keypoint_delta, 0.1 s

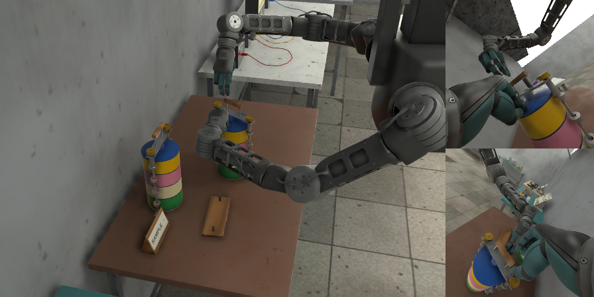R 7 781 1459, 0 100 0, -25 0 -97, 33, tips 15 23 125, 24 71 126, 6 71 126, -10 41 66. L -5 890 1386, 11 73 67, -13 68 -72, 0, tips 13 -46 120, 24 -49 125, 6 -54 127, -10 -41 63. Base. Camera 1125, -1 58 81, 100 1 0

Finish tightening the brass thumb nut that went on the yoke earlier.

R477517522488500507512500495t500500500i500500500m500500500r500500499 L504513499501504496501505497t502505502i499504498m499509496r500500499 B500500500
